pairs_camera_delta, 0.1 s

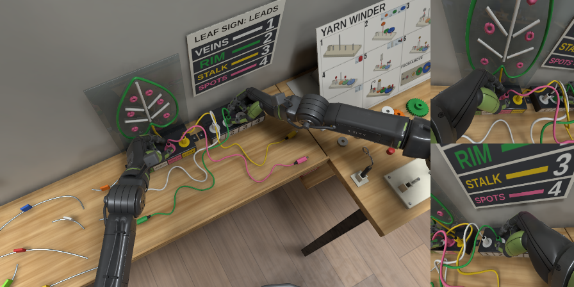R 48 -75 914, -72 48 51, -27 -86 43, 6, tips 17 33 124, 18 63 126, 7 45 62, -10 43 57, -22 42 51. L -130 7 874, 57 -14 81, 63 71 -32, 8, tips 16 -31 124, 16 -64 126, 6 -44 64, -10 -42 57, -22 -40 53. Base. Camera 858, -1 -44 -90

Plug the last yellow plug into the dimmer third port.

R: position x=+17 y=-7 z=-13 rotation rx=+1.6 ry=+3.2 rz=-1.9 grip=+1 thumb thumb_x=-1 thumb_y=-2 thumb_z=+0 index index_x=-1 index_y=+0 index_z=+0 middle middle_x=+0 middle_y=-2 middle_z=+6 ring ring_x=+0 ring_y=-1 ring_z=+4 little little_x=+0 little_y=-2 little_z=+2 | L: position x=-12 y=+5 z=-18 rotation rx=-2.0 ry=-2.8 rz=+2.3 grip=+1 thumb thumb_x=-1 thumb_y=+2 thumb_z=+0 index index_x=-1 index_y=+0 index_z=-1 middle middle_x=+0 middle_y=+0 middle_z=+5 ring ring_x=+0 ring_y=+1 ring_z=+4 little little_x=+0 little_y=+1 little_z=+4 | base forward=+0 left=+0 turn_left=+0.0
